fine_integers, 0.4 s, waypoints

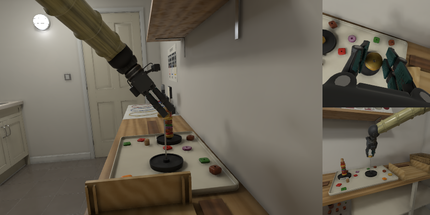R 829 -67 216, 60 -8 -79, -13 -99 0, 42. Camera 656 -751 343, 22 96 -17, 97 -24 -5
82861,-6668,21638,29322,-1891,9916,4185

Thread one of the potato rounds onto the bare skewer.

82872,-6610,16905,29317,-1887,9934,3820
